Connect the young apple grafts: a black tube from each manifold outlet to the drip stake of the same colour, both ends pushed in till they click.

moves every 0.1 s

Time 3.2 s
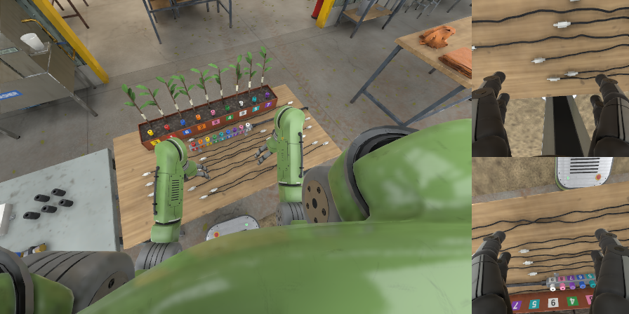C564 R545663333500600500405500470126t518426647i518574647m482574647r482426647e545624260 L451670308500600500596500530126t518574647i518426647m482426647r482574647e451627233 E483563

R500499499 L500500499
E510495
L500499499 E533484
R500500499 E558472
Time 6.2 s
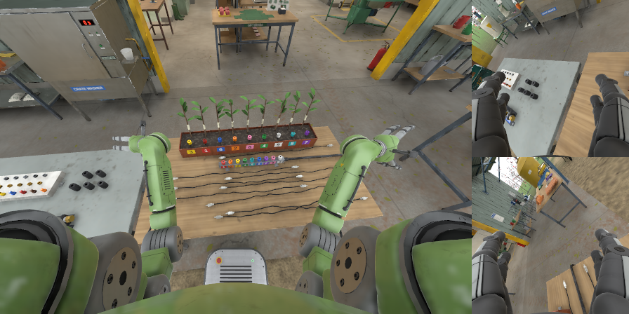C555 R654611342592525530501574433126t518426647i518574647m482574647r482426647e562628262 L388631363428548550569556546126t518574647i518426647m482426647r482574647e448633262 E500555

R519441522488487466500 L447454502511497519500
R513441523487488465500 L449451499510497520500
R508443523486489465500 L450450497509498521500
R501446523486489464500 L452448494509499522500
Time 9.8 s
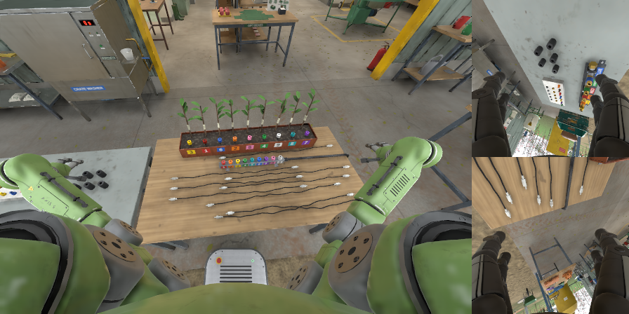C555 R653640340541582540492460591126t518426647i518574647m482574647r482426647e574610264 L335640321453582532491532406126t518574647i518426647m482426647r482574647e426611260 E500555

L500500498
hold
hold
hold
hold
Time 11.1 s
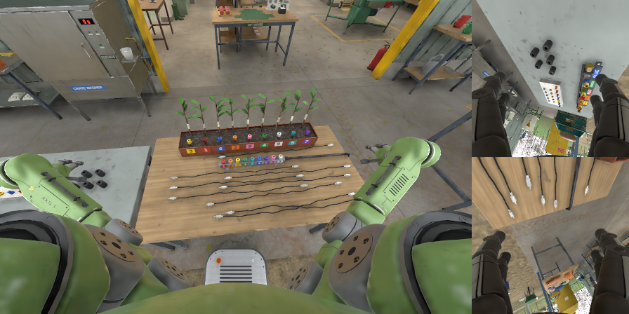C555 R653641340541582539492461592126t518426647i518574647m482574647r482426647e573609264 L335641320453583531492531405126t518574647i518426647m482426647r482574647e426610260 E500555

R500525499e500522500 L500525499e501522500
R500524499e500523500 L500524499e501522500
R500521499e500522500 L500521499e500522500
R500520499e500521500 L500519499e500521500
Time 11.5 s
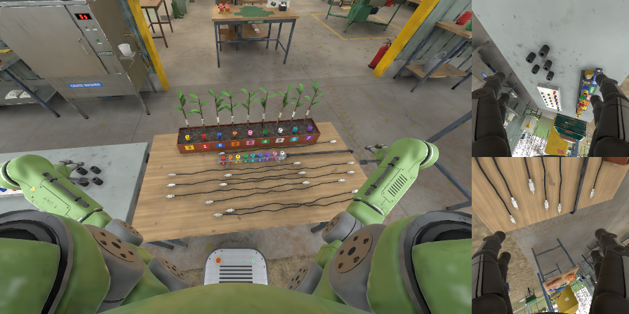C555 R653642340541582539492461592126t518426647i518574647m482574647r482426647e573609264 L335642320453583531492531405126t518574647i518426647m482426647r482574647e426610260 E500555

R500520499e500520500 L500520499e500521500
R500519499e500520501 L500520499e500520500
R500519499e501520501 L500519499e500520500
R500519499e501520501 L500519499e500520500
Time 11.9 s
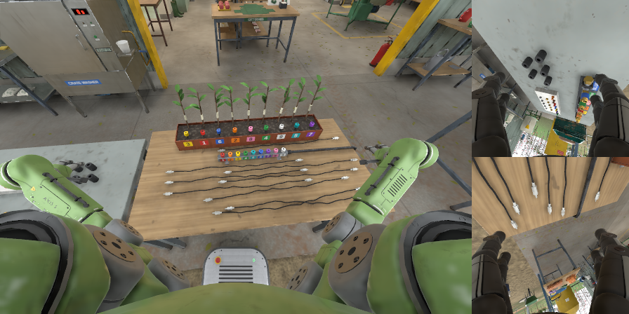C555 R653642340541582539492461592126t518426647i518574647m482574647r482426647e573609264 L335642320453583531492531405126t518574647i518426647m482426647r482574647e426610260 E500555

R500520499e500520500 L500519499e500520500
R500519499e500520500 L500519499e500520500
R500516499e501519501 L500516499e500519500
R500511499e501516501 L500511499e499516501
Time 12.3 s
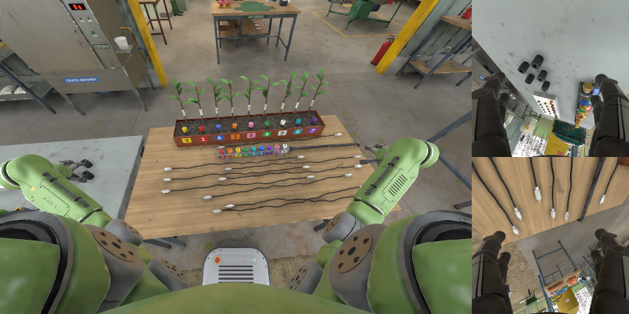C555 R653642340541582539492461592126t518426647i518574647m482574647r482426647e573610264 L335642320453583531492531405126t518574647i518426647m482426647r482574647e426611260 E500555

hold
hold
hold
hold
hold
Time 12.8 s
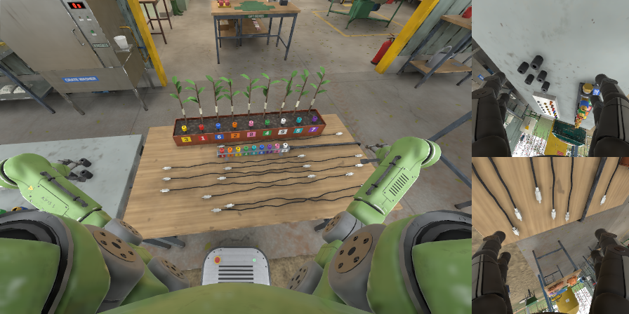C555 R653641340541582539492461592126t518426647i518574647m482574647r482426647e573610264 L335641320453583531492531405126t518574647i518426647m482426647r482574647e426611261 E500555

hold
hold
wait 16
R501501498499500501500t500504500i500496500m500496500r500504500 L501492499498501503500t500496500i500504500m500504500r500496500
R502503497498501503500t500509500i500491500m500491500r500509500 L502483499497501506500t500490500i500510500m500510500r500490500
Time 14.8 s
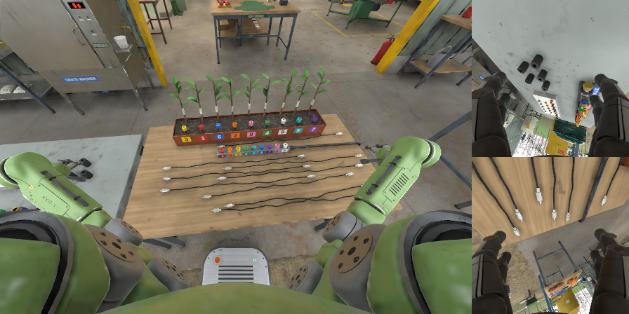C555 R653641340540583538492462592126t518428647i518571647m482571647r482429647e574610264 L335639320451582530490529405126t518572647i518429647m482429647r482571647e427611261 E500555

R504504497498502504500t500512500i500488500m500488500r500512500 L503475500496501508500t500488500i500512500m500512500r500488500
R504505497498502504500t500510500i500489500m500489500r500511500 L504472501495502509500t500490500i500511500m500511500r500489500e505499504
R504506497497502504500t500507500i500489500m500489500r500511500e504498503 L507469503494502509500t500493500i500511500m500511500r500489500e503502506
R504506496496502505500t500506500i500489500m500489500r500511500e508494506 L511470507495502509500t500495500i500511500m500511500r500489500
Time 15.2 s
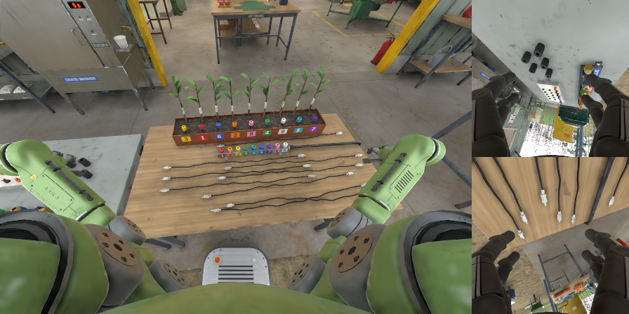C555 R654643339537587534497465594100t518441647i518557647m482557647r482443647e576607266 L337626321442577525485520403099t518559647i518443647m482443647r482557647e428610262 E500555

R505505496496502505500t500505500i500489500m500489500r500511500 L516476514496503507500t500495500i500511500m500511500r500489500
R505506495496503506500t500506500i500489500m500489500r500511500 L522486519498504504500t500494500i500511500m500511500r500489500
R505507494496503506500t500507500i500489496m500489496r500511496 L525498522499504501500t500493500i500511495m500511495r500489495
R506506494496503506500t500508500i500489491m500489491r500511491 L525507523500504498500t500492500i500511491m500511491r500489491
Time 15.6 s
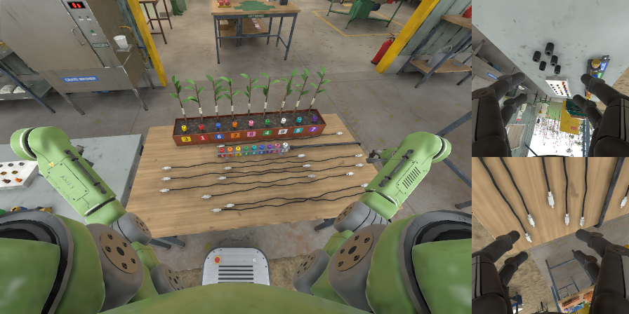C555 R656646336530591527504471595078t518449647i518543645m482543645r482457645e580605269 L346622330439575526479517404078t518551647i518458645m482458645r482542645e432610264 E500555

R506506495495503506500t500509499i500488485m500488485r500512485 L524512522501504496500t500491499i500512485m500512485r500488485
R505505495495503506500t500509495i500489487m500489487r500511487 L523513521502504496500t500491496i500511488m500511488r500489488
R505504495495503506500t500509492i500489492m500489492r500511492 L523514522502505495500t500491492i500511492m500511492r500489492
R506504495496503506500t500509489i500489497m500489497r500511497 L524513522502505495500t500491489i500504497m500504497r500496497
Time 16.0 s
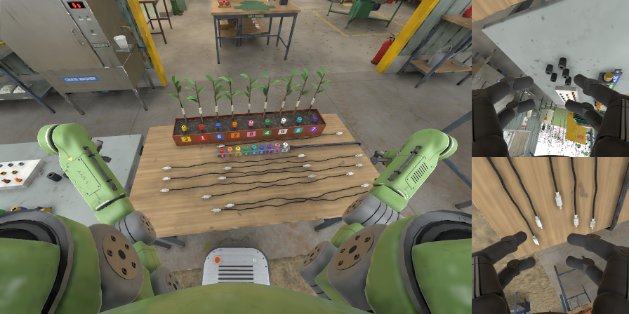C555 R658649335524595520510477597055t518459643i518530631m482530631r482470631e585601272 L355627338445577531475520405055t518541643i518470631m482470631r482530631e434611265 E500555

R507504495496503506500t500512488i500494499m500494499r500506499 L524512522503505495500t500488487i500503499m500503499r500497499
R507504494496503506500t500510492i500495500m500495500r500505500 L524511522503504495500t500490491i500503500m500503500r500497500
R506503494496503506500t500508495i500496500m500496500r500504500 L524510523503504495500t500492495
R505502494495503506500t500506499 L524510523503505494500t500498502i500504499m500504499r500496499
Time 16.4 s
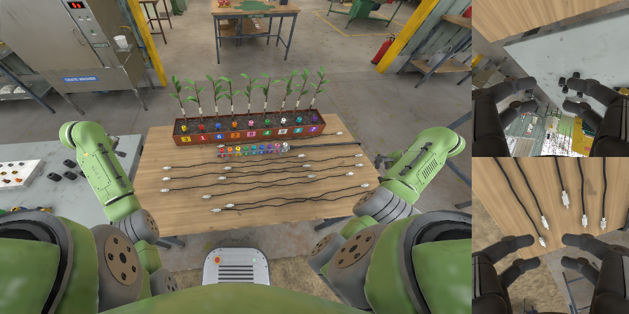C555 R661651332515598512516485598033t518473631i518522631m482522631r482478631e591597276 L367633350453580537470525408037t518527631i518474631m482474631r482526631e436611267 E500555

R505501495496503506500t500505500 L524510522504505494500t500493500i500518492m500518492r500482492
R505501495496503505500t500506500 L525509522504505494500t500502499i500500501m500500501r500500501
R505501495496502505500t500507497i500492496m500492496r500508496 L525508521504504494500t500498498i500498501m500498501r500502501
R505500495497502505500t500501500i500499500m500499500r500501500 L525507521503504494500i500491504m500491504r500509504
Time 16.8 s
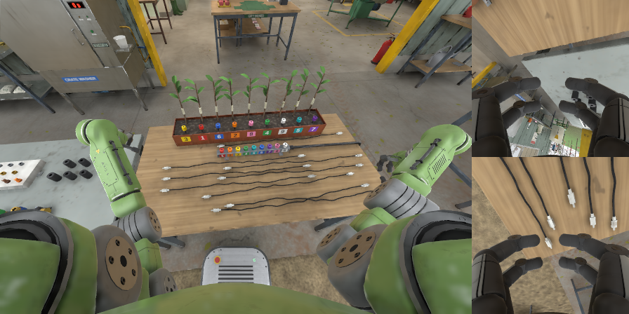C555 R663652330507600506521493598021t518481629i518517629m482517629r482483629e597592279 L378636359462581544467533412031t518526630i518478630m482478630r482522630e437611268 E500555

R504500495497502504500t500503498i500493497m500493497r500507497 L524507520503504494500t500499500
R503500495497502503500t500499501i500503502m500503502r500497502 L523506518503504494500
R502499496498502503500 L520505515503504495500
R502498496498502503500 L517504513503503495500
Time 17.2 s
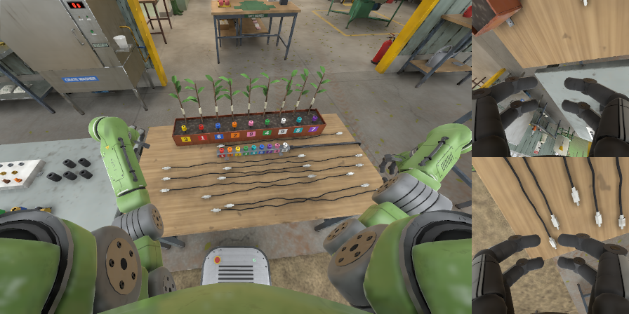C555 R664652329502600502524497597022t518480630i518518630m482518630r482482630e601589280 L387639367471582549465538415034t518525630i518475631m482475631r482525631e438611270 E500555

R502499496498501502500 L515504510502502496500
R502499497498501502500i500501500m500501500r500499500 L512503508501502497500
Ri500501500m500501500 L506501504501501498500
hold
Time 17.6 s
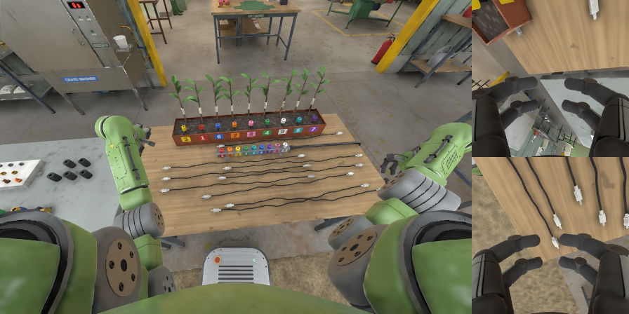C555 R665652328500600500525501597024t518480630i518520631m482520631r482480630e604587282 L392640370475583551465541416034t518525630i518475631m482475631r482525631e438611271 E500555

hold
hold
hold
hold
Re499523500 L498500499e498509503
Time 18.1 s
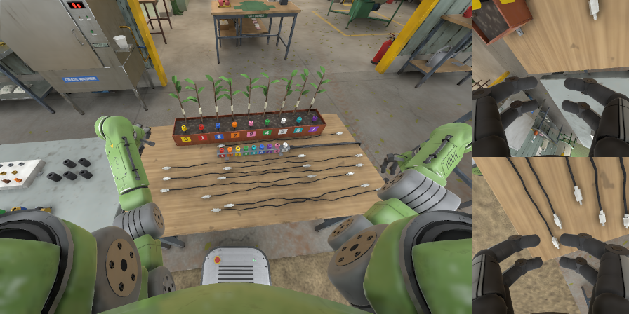C555 R665652328500600500525500597025t518480630i518520631m482520631r482480630e604587282 L392640370475582551465541416034t518525630i518475631m482475631r482525631e438611271 E500555

R498499499
hold
hold
L499500498
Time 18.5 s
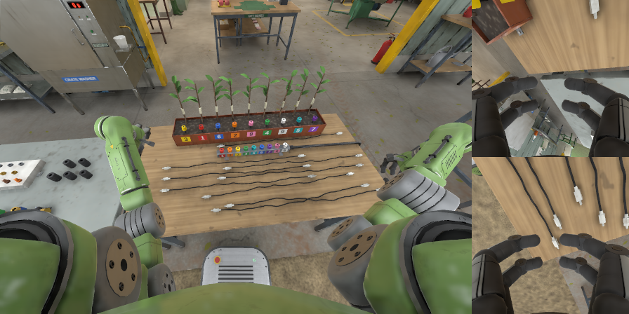C555 R665652328500600500525500597025t518480630i518520631m482520631r482480630e603587282 L391640370475582551465541416034t518525630i518475631m482475631r482525631e438613272 E500555

hold
B502495505
B505485512
B510474522
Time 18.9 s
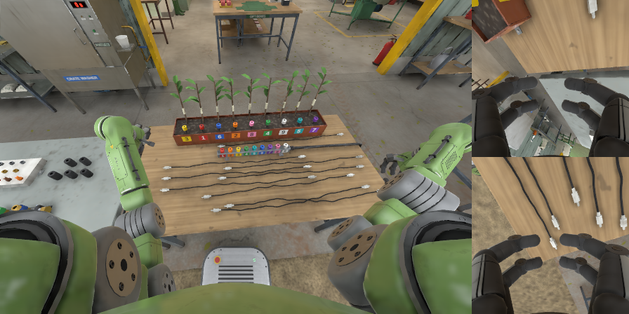C555 R666651328500600500525500597025t518480630i518520631m482520631r482480630e605587282 L392640370476582551465542416034t518525630i518475631m482475631r482525631e440614273 E500555

B514464530
B517455538
B520448543
B522444547
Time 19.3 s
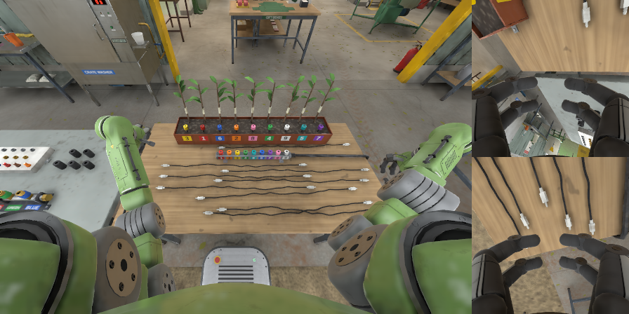C555 R665652328500600500525500597025t518480630i518520631m482520631r482480630e604587282 L392640370475583551465541416034t518525630i518475631m482475631r482525631e438613273 E500555

B523442550
B524441551
B523442550
R499498499 B522446546
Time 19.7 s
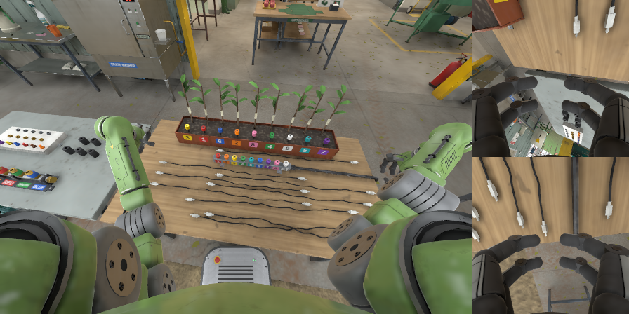C555 R665652328500600500525500597025t518480630i518520631m482520631r482480630e603587282 L391640370475582551465541416034t518525630i518475631m482475631r482525631e438613272 E500555

B519451542
B516458536
B513466529
B509477520
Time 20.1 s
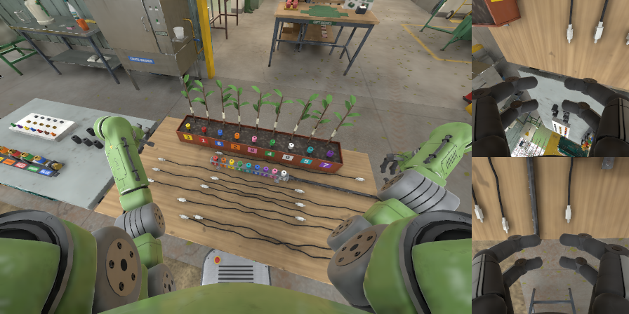C555 R664652328500600500525501597025t518480630i518520631m482520631r482480630e602587281 L390640370475582551465541416034t518525630i518475631m482475631r482525631e436613272 E500555

B505487511
hold
hold
hold
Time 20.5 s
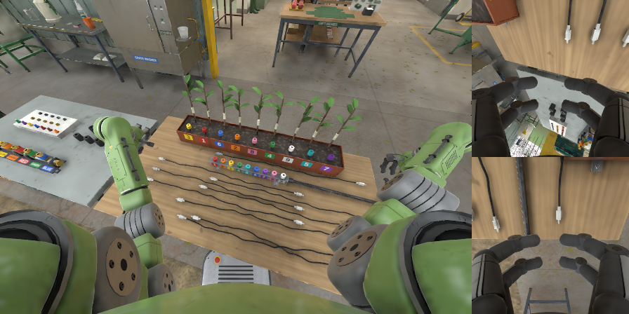C555 R664652328500600500525500597025t518480630i518520631m482520631r482480630e603587281 L391640370475582551465541416034t518525630i518475631m482475631r482525631e437614272 E500555

hold
hold
hold
hold
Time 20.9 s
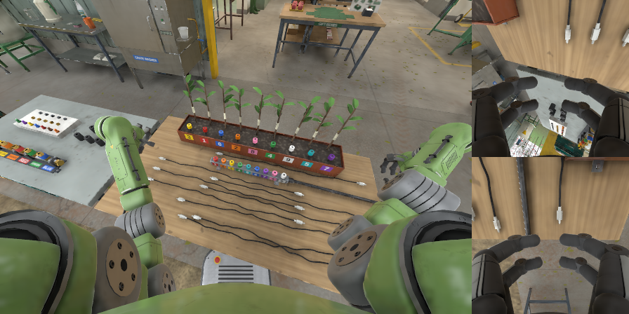C555 R665652328500600500525500597025t518480630i518520631m482520631r482480630e603587282 L391640370475582551465541416034t518525630i518475631m482475631r482525631e438613272 E500555

hold
hold
R494509503e497512502 Le500499501
R489521507
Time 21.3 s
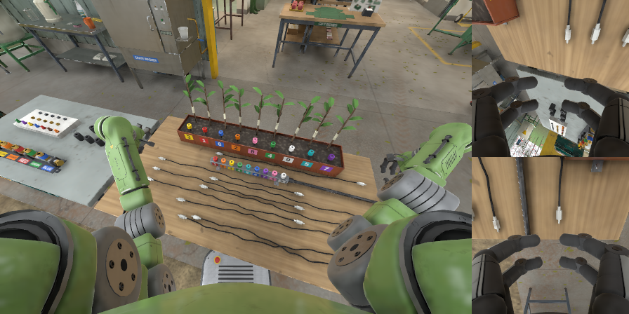C555 R665653329500600500525500597025t518480630i518520631m482520631r482480630e603588282 L391640370475582551465541416034t518525630i518475631m482475631r482525631e438613272 E500555

R485531510
R485532512
R483535512
R484534511
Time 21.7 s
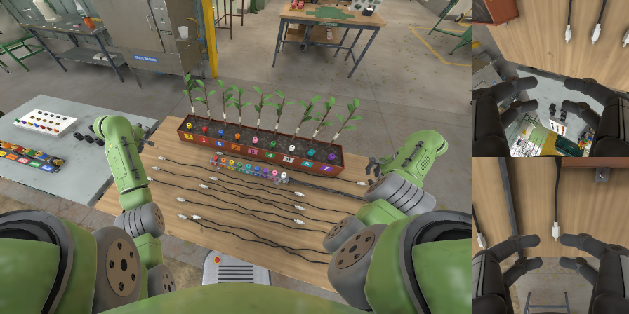C555 R658666333500600499525501597025t518480630i518520631m482520631r482480630e600595284 L391639370475582551465541416034t518525630i518475631m482475631r482525631e438612272 E500555

R486534509
R490532506
R494527503
R498522500
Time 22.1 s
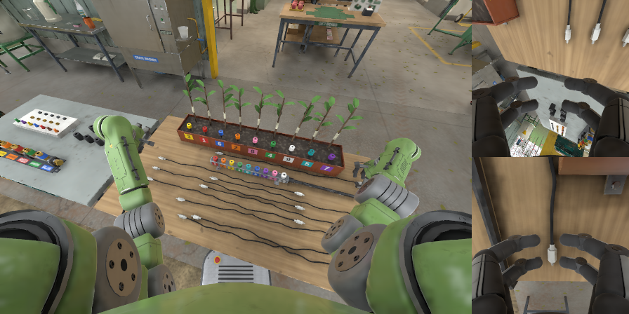C555 R654680336500600499525501597025t518480630i518520631m482520631r482480630e599601286 L391639370475582551465541416034t518525630i518475631m482475631r482525631e438613272 E500555

R500517500
R500512499
R499508499
R499504499
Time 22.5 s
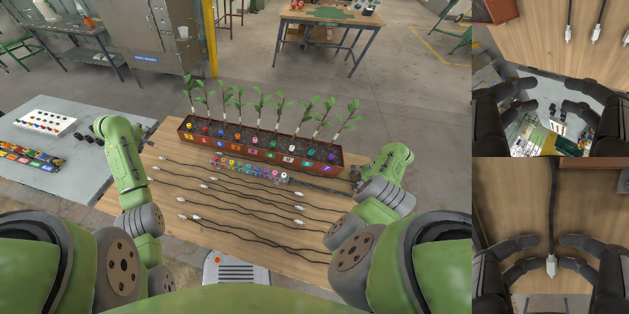C555 R655685337500600500525500597024t518480630i518520630m482520630r482480630e600603287 L391639370475582551465541416034t518525630i518475631m482475631r482525631e438613272 E500555

hold
hold
R499503499500500500500t500500501r500499501
Rt500505501i500496501m500496501r500504501
hold
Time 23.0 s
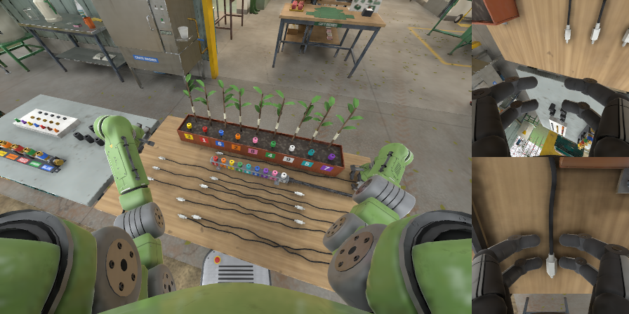C555 R655685337500600500525500597023t518481630i518519630m482519630r482481630e600603287 L392639370475582551465541416034t518525630i518475631m482475631r482525631e439613272 E500555

Ri500496500m500495500
Rt500503500i500495500m500495500r500505500
Ri500495500m500495500r500505500
Rt500502500m500498500r500502500
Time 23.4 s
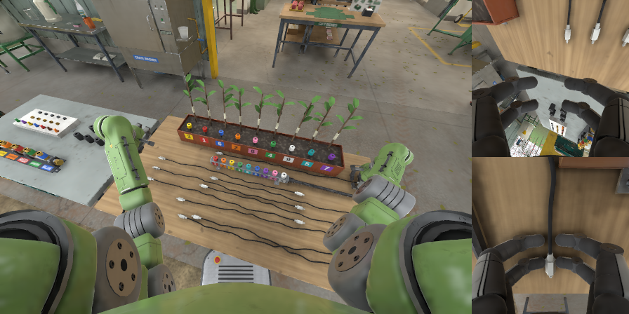C555 R655685337500600500525500597012t518486630i518514630m482514630r482485630e600603287 L392639370475582551465541416034t518525630i518475631m482475631r482525631e438613272 E500555

Rt500503500i500496500m500501500r500499500
Rt500503500i500496500
Rt500503500i500496500
Rt500503501i500496501
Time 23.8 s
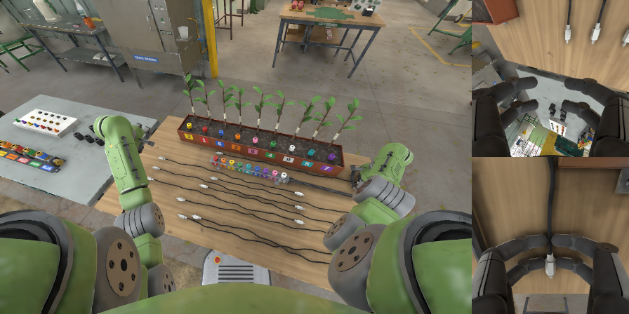C555 R655686337500600500525500597004t518489630i518509630m482515630r482485630e600603287 L392639370475582551465541416034t518525630i518475631m482475631r482525631e438613272 E500555

Rt500503501i500496501
Rt500503501i500496501
Rt500503500i500495500
Rt500504500i500495500
Rt500499500i500499499
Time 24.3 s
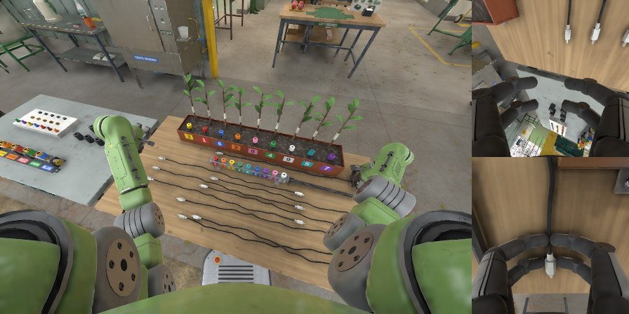C555 R655685337500600500525499597001t518491631i518508631m482515630r482484630e600603287 L392639370475582551465541416034t518525630i518475631m482475631r482525631e438613272 E500555

Rt500509493i500484489m500484491r500516491
Rt500519484i500471475m500471478r500529478
Rt500525478i500465464m500465468r500535468
R499498497t500524480i500466466m500467470r500534470
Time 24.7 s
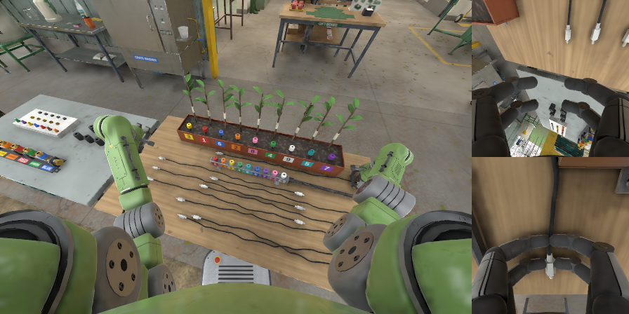C555 R655686337500600500525500597000t518493628i518506629m482512628r482487628e600603287 L391639370475582551465541416034t518525630i518475631m482475631r482525631e438612272 E500555

R499491497m500467472r500533472
R499484498t500522481i500466467r500533473
R499480499t500523480i500465466r500534472
R499483499m500467471r500534471
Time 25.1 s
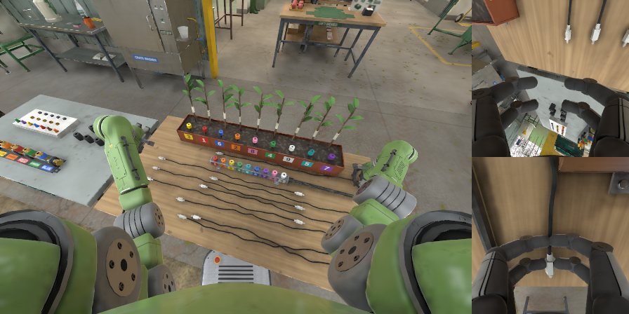C555 R654681337500600500525500597000t518494628i518503628m482512628r482487628e598601286 L391639370475582551465541416034t518525630i518475631m482475631r482525631e438612272 E500555

Rt501522481i500469468
Ri500469468
hold
hold
hold
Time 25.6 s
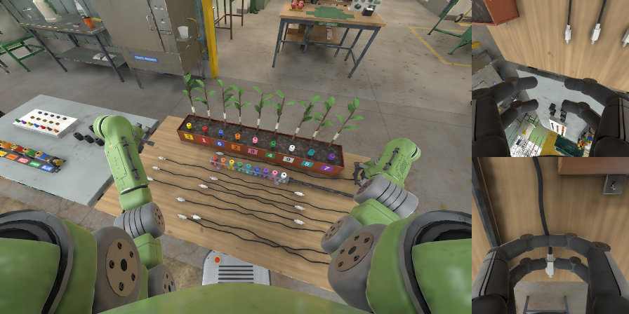C555 R654679337500600500525500597000t519494628i518503629m482512628r482488628e598601286 L391639370475582551465541416034t518525630i518475631m482475631r482525631e438612272 E500555

R499504499i500468467
R500509500e502506502 Le500499501
R500511500e502509502 Le500498501
R500509500t499522481i500468468
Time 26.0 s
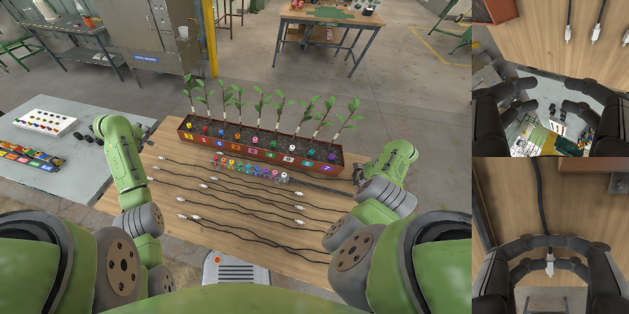C555 R655681337500600500525500597000t519494628i518503629m482512628r482488628e599602286 L391639370475583551465541416034t518525630i518475631m482475631r482525631e438611272 E500555

R500505499t499515488i500477479m500474481r500526481
Rt500499497i500497495m500491495r500509495
Rt500488502i500514502m500506502r500494502
Rt500486502i500518502m500509502r500492502
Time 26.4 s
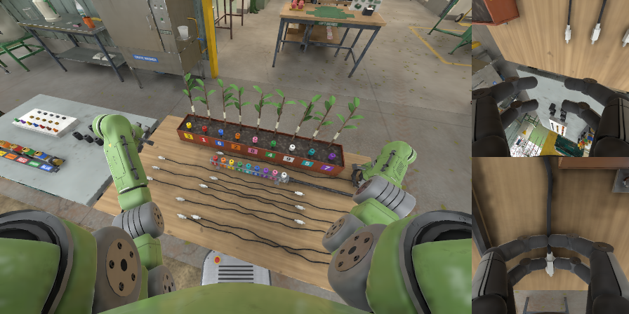C555 R655683337500600500525500597001t518489629i518507629m482512629r482487629e599603286 L391638370475582551465541416034t518525630i518475631m482475631r482525631e438611272 E500555

Rt500487502i500518502m500510502r500491502
Rt501495501i500509501m500506501r500495501
Ri500502500m500502500
Rt500502500
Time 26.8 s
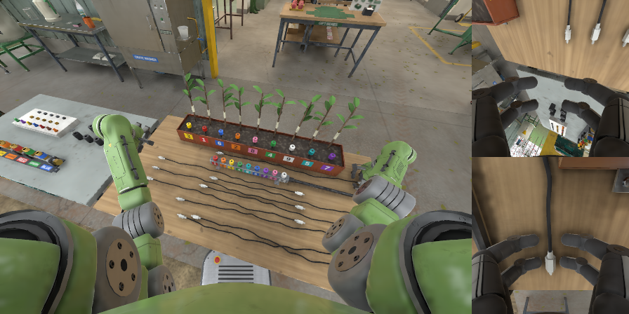C555 R655683337500600500525500597027t519479631i518522631m482521631r482479631e599603286 L391638370475582551465541416034t518525630i518475631m482475631r482525631e438611272 E500555

R499503499i500498500m500499500
R499507499
R499507499
R499504499
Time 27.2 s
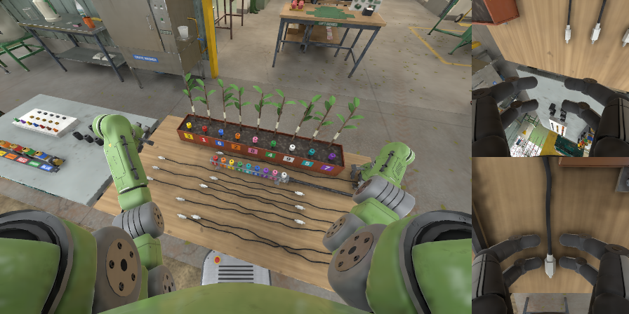C555 R655684337500600500525500597024t518480630i518520630m482520630r482480630e600603287 L391638370475582551465541416034t518525630i518475631m482475631r482525631e438611272 E500555

Rr500501500
hold
R499504499t500502500i500497500m500497500r500503500
Rt500504500i500495500m500495500r500505500
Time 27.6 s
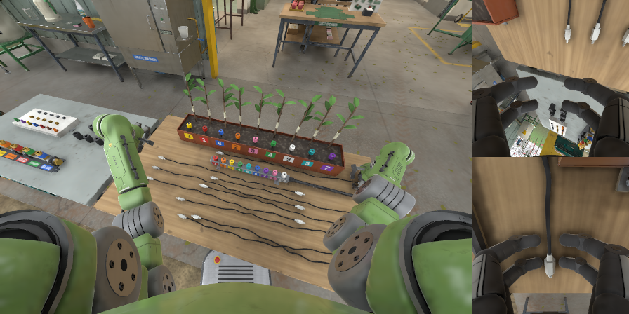C555 R655684337500600500525500597023t518480630i518519630m482519630r482480630e600603287 L392638370475582551465541416034t518525630i518475631m482475631r482525631e439611272 E500555

hold
Rt500503501i500496501m500496501r500504501
Rt500503501i500496501m500496501r500504501
Ri500496501m500496501r500504501
